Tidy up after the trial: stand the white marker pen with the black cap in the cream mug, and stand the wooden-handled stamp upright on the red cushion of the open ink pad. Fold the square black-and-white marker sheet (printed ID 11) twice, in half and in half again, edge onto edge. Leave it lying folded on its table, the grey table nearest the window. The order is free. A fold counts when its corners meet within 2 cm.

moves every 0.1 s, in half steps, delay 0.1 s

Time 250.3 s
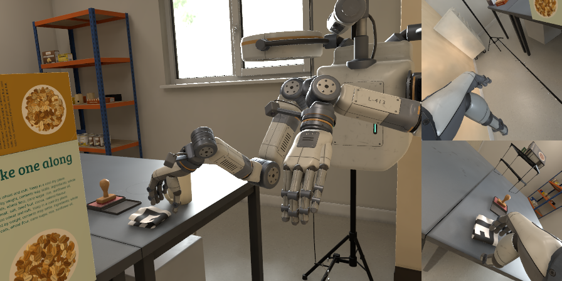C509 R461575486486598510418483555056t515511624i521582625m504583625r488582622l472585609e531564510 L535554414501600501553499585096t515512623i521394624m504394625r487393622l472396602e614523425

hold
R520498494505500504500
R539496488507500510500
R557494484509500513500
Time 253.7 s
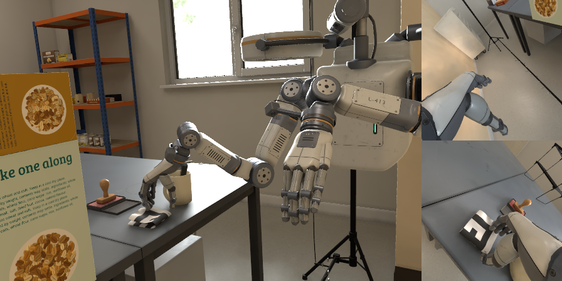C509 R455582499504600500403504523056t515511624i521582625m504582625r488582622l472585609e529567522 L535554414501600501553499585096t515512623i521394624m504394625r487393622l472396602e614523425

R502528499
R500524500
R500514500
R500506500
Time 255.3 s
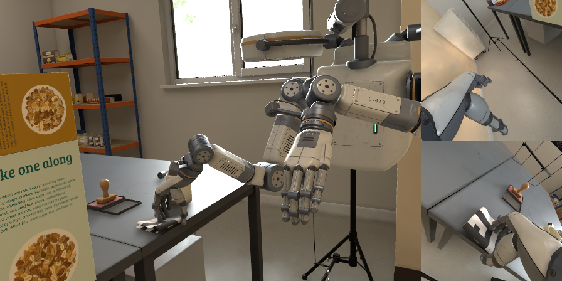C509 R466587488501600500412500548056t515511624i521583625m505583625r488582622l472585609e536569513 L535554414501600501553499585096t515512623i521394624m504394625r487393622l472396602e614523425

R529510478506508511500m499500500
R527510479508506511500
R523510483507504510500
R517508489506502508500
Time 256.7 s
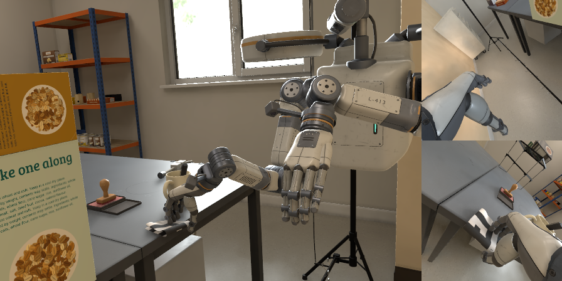C509 R471589484487599509416484552048t515516624i521579625m504579625r488578622l472580609e542571512 L535554414501600501553499585096t515512623i521394624m504394625r487393622l472396602e614523425

R496504505500500500500t500503500i500498500m501500500r500496500l500496500
Rt500508499i500496500m500499500r500496500l500496500
Rt501512498i500494499m500498500r500496500
Rm500497500r500497500l500497500
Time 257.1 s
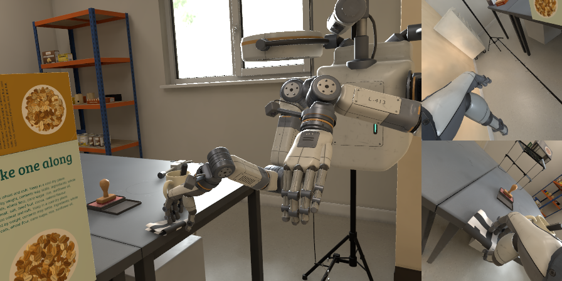C509 R470589485486599509416484552038t515523624i521576625m504577625r488573622l472575609e542571513 L535554414501600501553499585096t515512623i521394624m504394625r487393622l472396602e614523425

Rt500506499m500497500r500497500l500497500
Rt499500500m500497500r500497500l500497500
Rt499497501i500498501l500497500
Rr500498500
Rt500497501r500498500
Rr500498500l500498500
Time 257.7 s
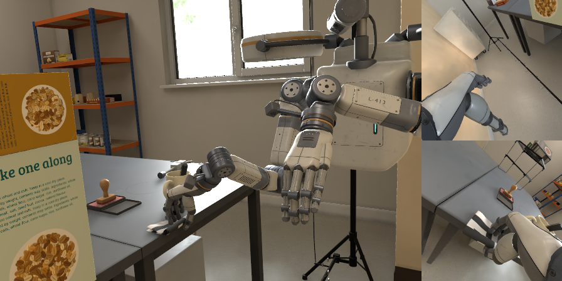C509 R470589485486599509416483552032t515525624i521572625m504573625r488568622l472571609e542571513 L535554414501600501553499585096t515512623i521394624m504394625r487393622l472396602e614523425

Rr500498500
Rm500499501
R504506498500500496500t500498500i501500500m500500501r500502500l500501500
R505506497497500495500t500495500i500502500m500502500r500506500l500506500
R507506496495498491500t500490500i500507500m500507500r500511500l501511500
R508506498495496491500t500494500i500504500m500503500r500508500l501508500
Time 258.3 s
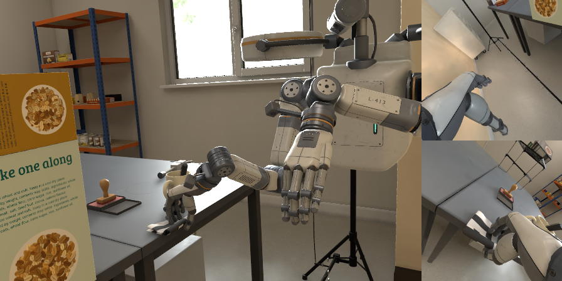C509 R471589484488599508416485552038t515521624i521574625m504575625r488571622l472573610e542571512 L535554414501600501553499585096t515512623i521394624m504394625r487393622l472396602e614523425

R506504499495496491500t500492500i500509500m500508500r500510500l500510500
R504504500495496491500i500508500m500507501
Ri500507500m500507501
R503504501500498496500i501505500
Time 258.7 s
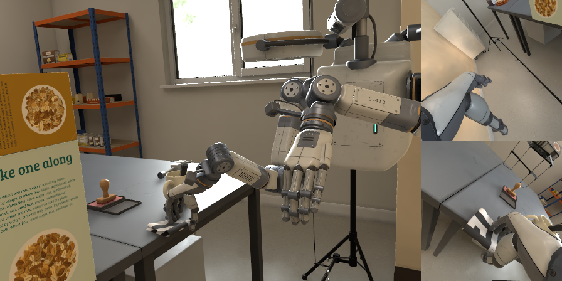C509 R472588484492600505414491550055t515513624i521583625m504583625r488582622l472585610e542571512 L535554414501600501553499585096t515512623i521394624m504394625r487393622l472396602e614523425

Ri501502500
R500506500499500498500
Ri500497500
Rm500501501
hold
Ri499498500m500500501
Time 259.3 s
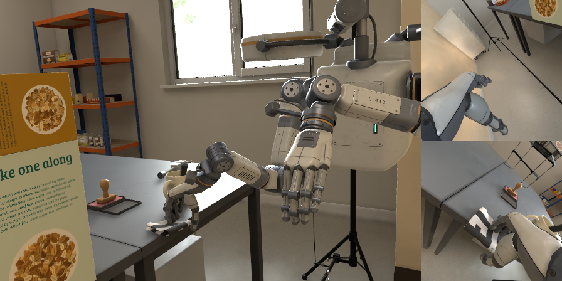C509 R472588484493600505414491550057t515512624i521584625m504584625r488583622l472585610e542571512 L535554414501600501553499585096t515512623i521394624m504394625r487393622l472396602e614523425

Rt500501500i499496500m500498500r500498500l501498500
R499504503t500504500i500498500m500499500r500496500l501495500
R496504505498500496500t500502500i500498500m500498500r500498500l500499500
R496504505t500503500m500499500r500496500l500497500
R495504503i500498500m500498500r500498500l500500499
R496506502502500499500t500502500m500500501r500497500l500496499
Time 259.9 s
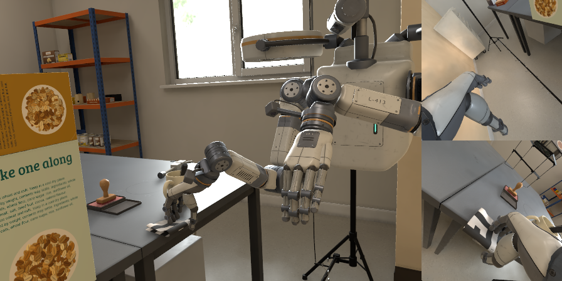C509 R471588484493600504414492550051t515515624i521581625m504581625r488579622l473581610e542570512 L535554414501600501553499585096t515512623i521394624m504394625r487393622l472396602e614523425

R496506502503500501500t500506500i500497500m500499500r500498500l500497500
R499506503503500505500t500503500i500496500m500496500l500498500
R499508503504500507500t500501500i500499500m500500501r500497500l500498500
R500506500505500506500t500504500i500497500m500498500r500497500l500497500
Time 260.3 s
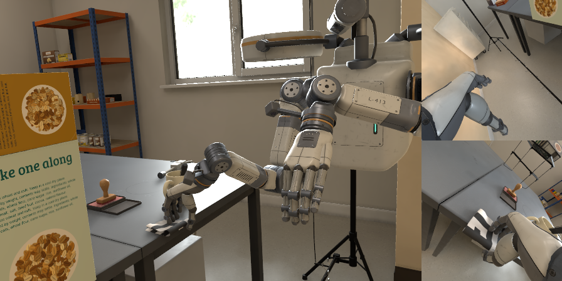C509 R471589485490599506414488549044t515518624i521578625m504579625r488576622l473578609e542571513 L535554414501600501553499585096t515512623i521394624m504394625r487393622l472396602e614523425

R500506500505500504500t500509499i500495500m500498500r500497500
Rt501511499i500494500m500497500
Ri500494500m500497500r500497500l500498500
Rt500503499m500497500r500496500l500496500
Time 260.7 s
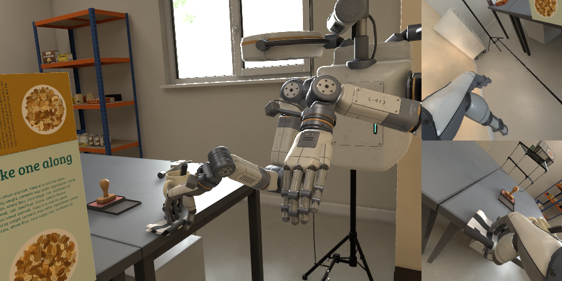C509 R470589485486599509414484549033t516527623i521575625m504576625r488573622l473575609e543571514 L535554414501600501553499585096t515512623i521394624m504394625r487393622l472396602e614523425

Rt499500500m500497500r500496500l500496500
Rt499498500r500497500l500496500
R503506501t500498501
R504508500500500500500t500497501i500499500m500500501r500501500l500501500
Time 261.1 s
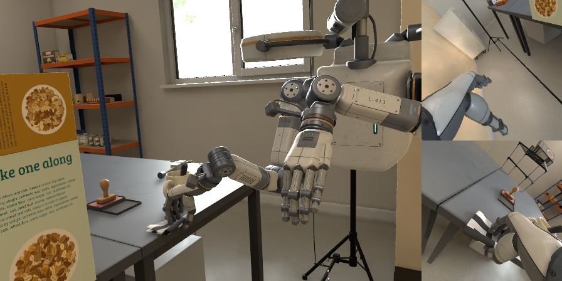C509 R470589485486599509414483549030t515527623i521573625m504573625r488569622l472571609e543571514 L535554414501600501553499585096t515512623i521394624m504394625r487393622l472396602e614523425

R507508496504500503500t500494501i500501500m500501500r500504500l500505500
R511512494507500510500t500488500i500507500m500506500r500511500l500510500
R511514494510500515500t500494500i500502500m500501500r500506500l500506500
R511514494511500517500t500490500i500509500m500508500r500510500l500510500
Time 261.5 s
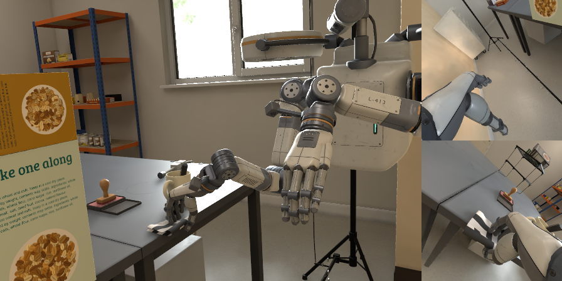C509 R471589484480597512416476548043t515519624i521576625m504577625r488575622l472577609e545572515 L535554414501600501553499585096t515512623i521394624m504394625r487393622l472396602e614523425

R509514495511500517500i500508500m500507501
R507514496510500515500i500508499m500507500
R502510499506500511500
Ri500502500
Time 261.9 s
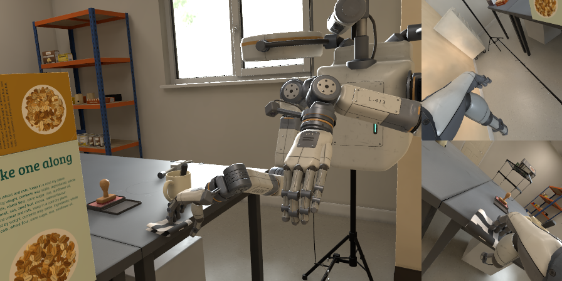C509 R472591484468593520420462546058t515512624i521585625m504585625r488583622l472585609e547574517 L535554414501600501553499585096t515512623i521394624m504394625r487393622l472396602e614523425

R500502500501500502500i500498500m501499500
R500502500i500497501m501498501
hold
Ri500498500m500497500
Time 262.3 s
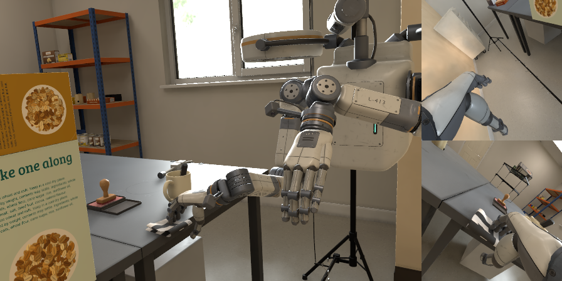C509 R472591484466592520420460546058t515511624i521584626m504585625r488583622l472585609e547574517 L535554414501600501553499585096t515512623i521394624m504394625r487393622l472396602e614523425

R500502500499500498500i500497500m500497500
R498500501494500489500m500496500
R498496501490500481500
R498494501484500474500m500496500
R496494502482500471500
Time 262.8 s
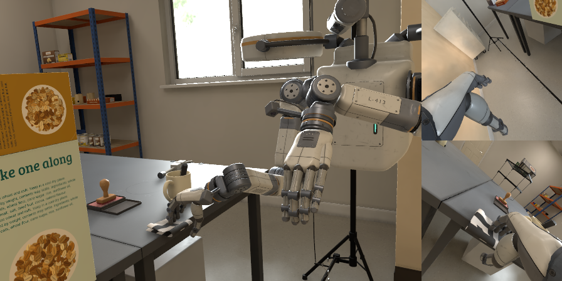C509 R472590484474595516417469547057t515511624i521582625m504584625r488583622l472585609e546573515 L535554414501600501553499585096t515512623i521394624m504394625r487393622l472396602e614523425

R496494502482500471500
R498496501486500473500t500502500i500498500m500495500r500498500l500498500
R498498501490500481500t500504500m500499500r500494500l500494500
R499500503493500486500t500502500i500499500m500498500r500498500l500499500
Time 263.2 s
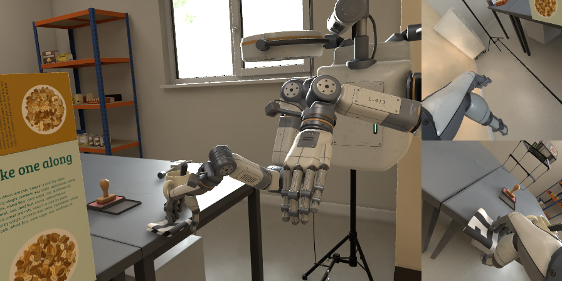C509 R472588484492600506414491550054t515512624i521581625m504582625r488582622l472584609e542570511 L535554414501600501553499585096t515512623i521394624m504394625r487393622l472396602e614523425

R499502503l500501500
hold
hold
R498506501t500501500i500498500m499497500r500499500l500498500
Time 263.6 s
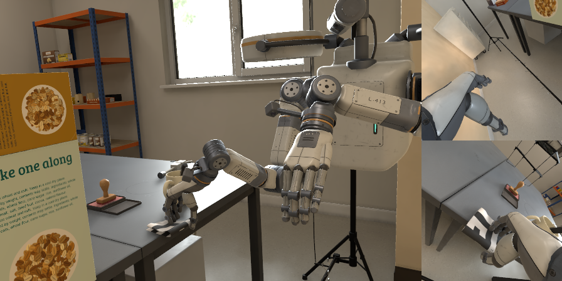C509 R472588484496600503413495550052t515514624i521581625m504581625r488580622l472583609e542570511 L535554414501600501553499585096t515512623i521394624m504394625r487393622l472396602e614523425

R498506501500500500500t500504500m500499500r500495500l500494500
R499506503t500503500i500497500m500496500r500497500l500497500
R499506503t500503500m500499500r500495500l500495500
Rt500501500m500498500r500501500l500501500
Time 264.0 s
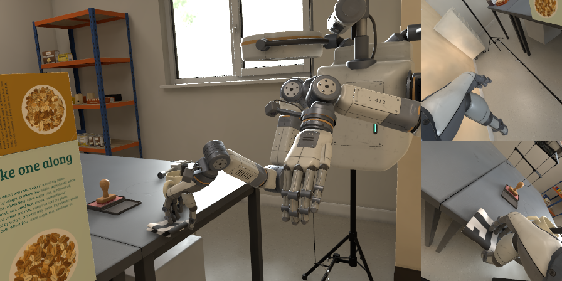C509 R471588484495600503413494550047t515516624i521578625m504579625r488577622l472579609e542570511 L535554414501600501553499585096t515512623i521394624m504394625r487393622l472396602e614523425

Rt500504500i500498500m500500501r500497500l500497500
Rt500508499i500496500m500499500
Rt500512499i500494500m500497500
R500506500t501509499r500498500l501498500
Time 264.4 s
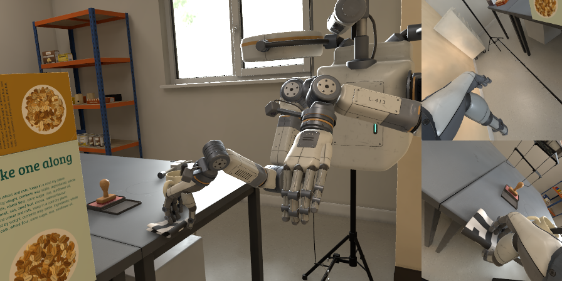C509 R471588484495600503413494550040t515522624i521577625m504578625r488574622l472576609e542570511 L535554414501600501553499585096t515512623i521394624m504394625r487393622l472396602e614523425

Rt500504500r500497500l501497500
Rm500498500r500496500l500496500
Rt500499500
R501506502t500499500i500497500r500499500l500499500
